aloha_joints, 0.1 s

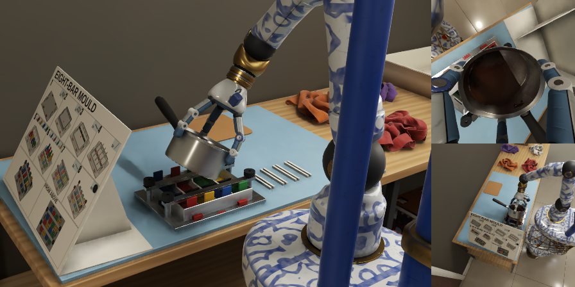R joints -14 7 -22 126 44 60 -62, 397 104 155, 1 57 -82, 89 37 27, 126, tips 0 -72 147, 64 33 149, -62 32 148. Torso joints 445. Base. Camera -595 789 701, 74 -53 -41, -57 -82 4
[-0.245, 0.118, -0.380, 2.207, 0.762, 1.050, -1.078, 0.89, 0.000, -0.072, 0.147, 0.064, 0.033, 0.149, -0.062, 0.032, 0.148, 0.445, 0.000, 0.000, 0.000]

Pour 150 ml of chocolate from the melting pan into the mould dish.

[-0.198, 0.144, -0.396, 2.236, 0.843, 1.098, -1.178, 0.78, 0.000, -0.037, 0.149, 0.042, 0.006, 0.151, -0.034, 0.004, 0.148, 0.445, 0.000, 0.000, 0.000]
